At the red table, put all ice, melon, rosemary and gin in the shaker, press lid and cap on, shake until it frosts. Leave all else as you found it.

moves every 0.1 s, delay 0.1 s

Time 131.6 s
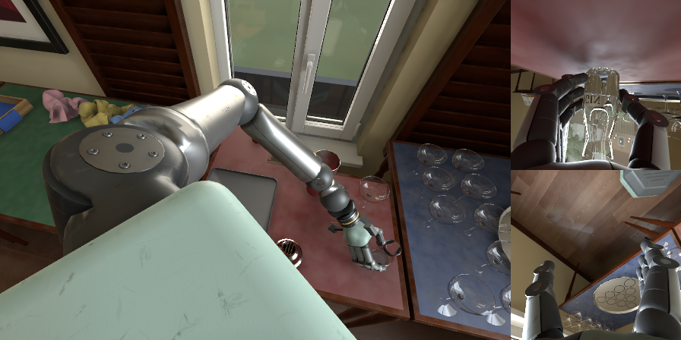C553 R654601180499600500440500580126t500425645i523574647m500574647r477574647e596507139 L589675301559562449565500576048t500541645i523480647m500476647r477479647e489583359 E552553

L486460513499499500500
L482456519494497502500
L479459521487493506500e468476511
L477463523482491508500e467480508
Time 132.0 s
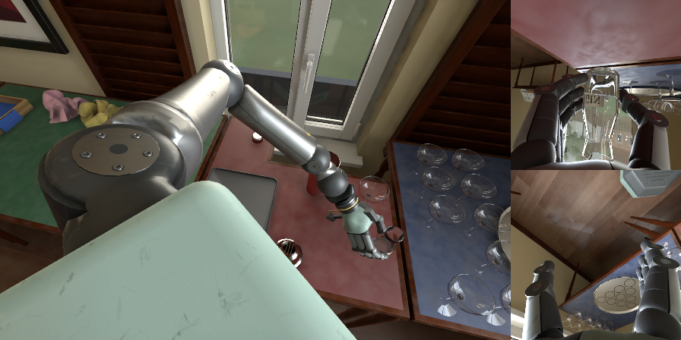C553 R654601180499600500440500580126t500425645i523574647m500574647r477574647e596507139 L583658307560560447562506578048t500541645i523480647m500476647r477479647e476571365 E552553

L476465524480490509500
L475466525480489509500
L474466525480489509500
L474469525481490508500
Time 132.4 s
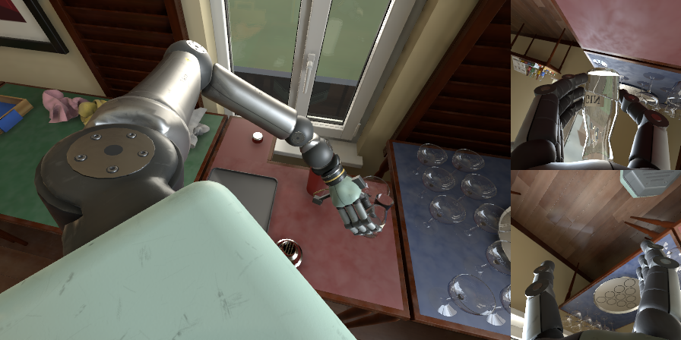C553 R654601180499600500440500580126t500425645i523574647m500574647r477574647e596507139 L573642318561553441546537581048t500541645i523480647m500476647r477479647e459565366 E552553

L473470528480490508500
L471476528480490509500
L469485531480490509500
L470496529482490508500
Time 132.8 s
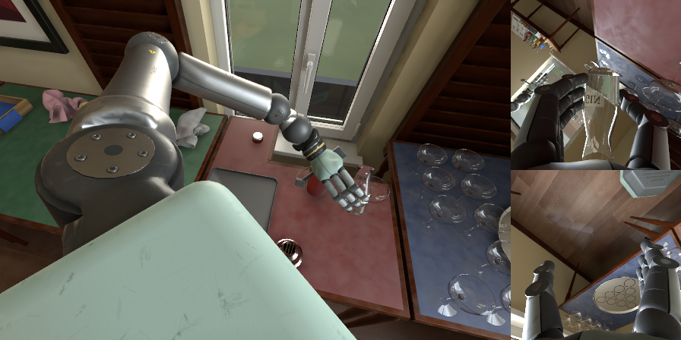C553 R655601180499600500440500580126t500425645i523574647m500574647r477574647e596507139 L563632328564544437530561573048t500541645i523480647m500476647r477479647e447562365 E552553

L475504524485492506500
L480507519488494505500
L486506513492496504500
L492504507496497502500
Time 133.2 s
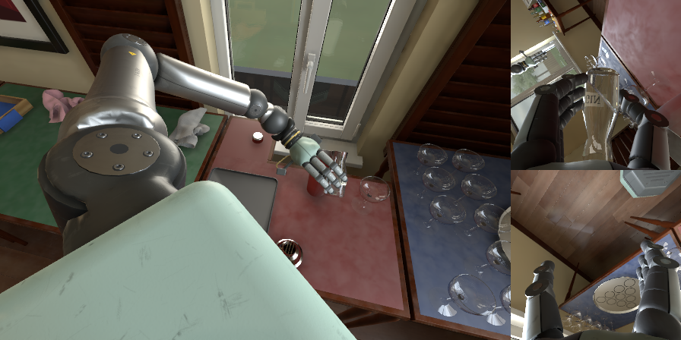C553 R655601180499600500440500580126t500425645i523574647m500574647r477574647e597507139 L553632339567536436514579559048t500542645i523480647m500476647r477479647e439562362 E552553

hold
L498500500500500500500
L499499499
hold
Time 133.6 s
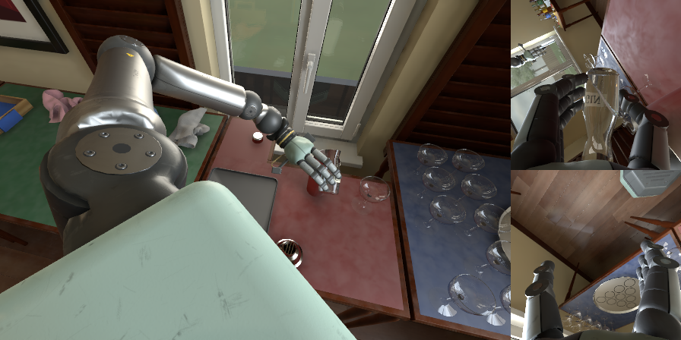C553 R655601180499600500440500580126t500425645i523574647m500574647r477574647e596507139 L551634341568535436511582556048t500542645i523480647m500476647r477479647e438562362 E552553

hold
hold
L500498499
hold
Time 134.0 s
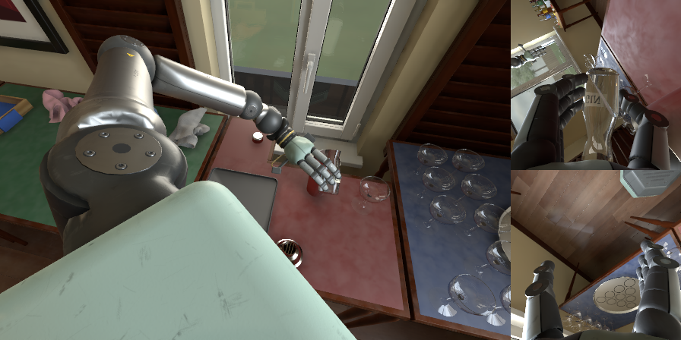C553 R655601180499600500440500580126t500425645i523574647m500574647r477574647e596507139 L551634341568535436511582556048t500542645i523480647m500476647r477479647e438562362 E552553

L500499499
hold
hold
L498499500493500501500
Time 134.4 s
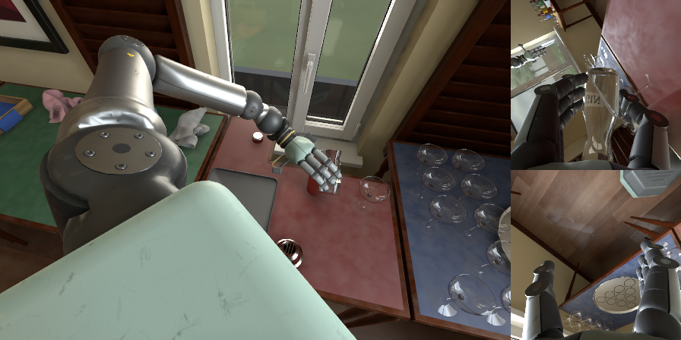C553 R655601180499600500440500580126t500425645i523574647m500574647r477574647e596507139 L551633341568535436511582557048t500542645i523480647m500476647r477479647e438562362 E552553

L498501501486500502500
L499513502484500503500
L500524502484500503500
L500516502484500503500
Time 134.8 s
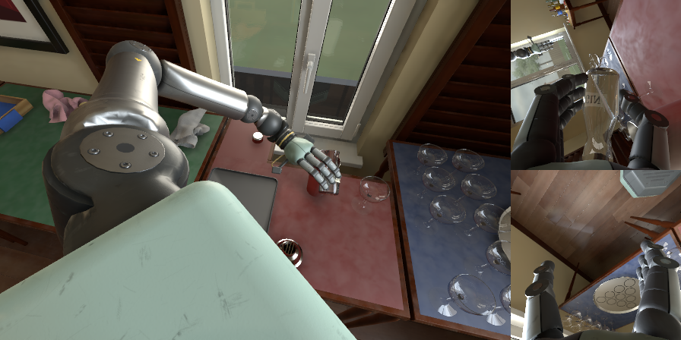C553 R655601180499600500440500580126t500425645i523574647m500574647r477574647e597507139 L551637342567525430507591540048t500542645i523480647m500476647r477479647e444569363 E552553

L499500502484499503500
L499493502486499502500
L499494502487500502500
L500494503486500502500
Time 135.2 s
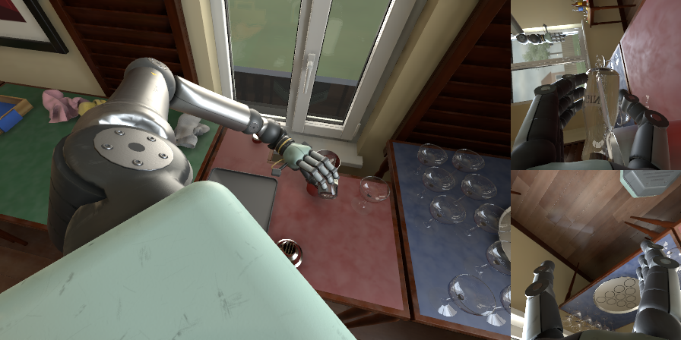C553 R655601180499600500440500580126t500425645i523574647m500574647r477574647e596507139 L551638343566511426503598518048t500541645i523480647m500476647r477479647e446575362 E552553

L500495503486500502500
L500494502486500502500
L500492503486499502500t500482497i500509497m500511497r500509497
L500491503487499502500
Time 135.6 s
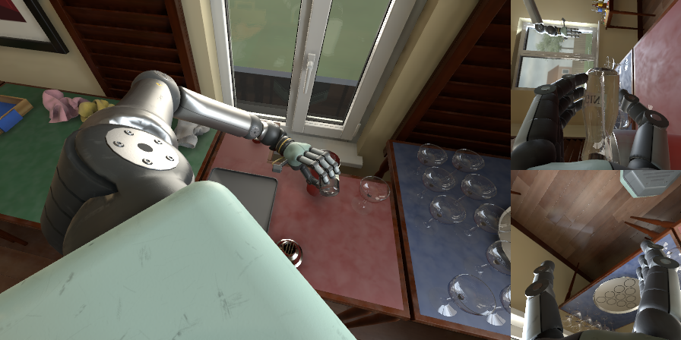C553 R655601180499600500440500580126t500425645i523574647m500574647r477574647e596507139 L551636344566500425500600500048t500541645i523480647m500476647r477479647e446580360 E552553

L500490503487500502500
L501490504486500502500
L501491504486500502500
L501491505486500502500
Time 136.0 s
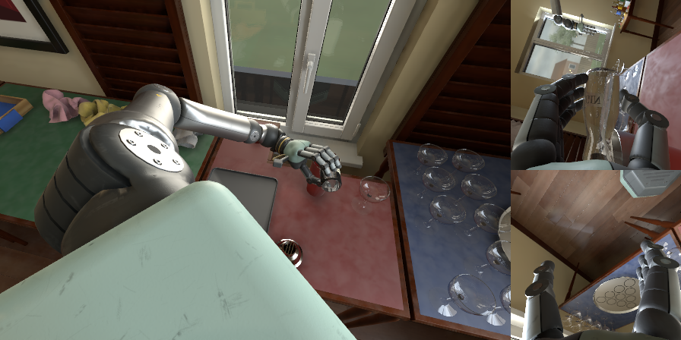C553 R655601180499600500440500580126t500425645i523574647m500574647r477574647e596507139 L552631346567485427496597477047t500542645i523480647m500477647r477479647e446588356 E552553

L500491506485500502500
L500491506484500503500
L501491507484500503500
L501492507485500502500
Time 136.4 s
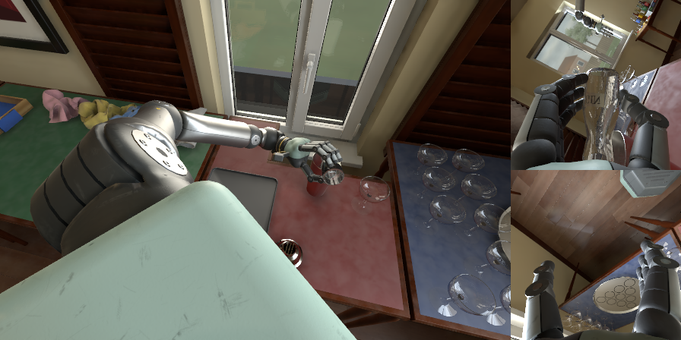C553 R655601180499600500440500580126t500425645i523574647m500574647r477574647e596507139 L552628348567474431492590458047t500542645i523480647m500477647r477479646e445594353 E552553

L500493506487500502500
L500496503492499501500
hold
hold
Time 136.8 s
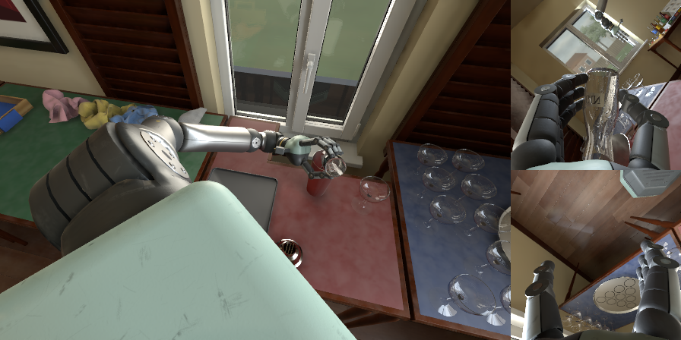C553 R655601180499600500440500580126t500425645i523574647m500574647r477574647e596507139 L553625351569464437489581442047t500542645i523480647m500477647r477479646e445600349 E552553

hold
hold
hold
hold
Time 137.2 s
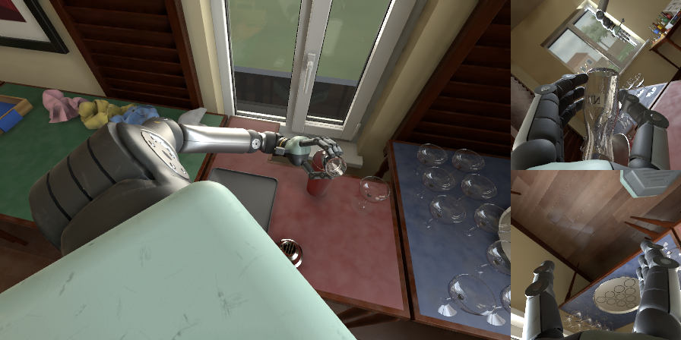C553 R655601180499600500440500580126t500425645i523574647m500574647r477574647e596507139 L553625351569464437489581442047t500542645i523480647m500477647r477479646e445600349 E552553

hold
hold
hold
hold
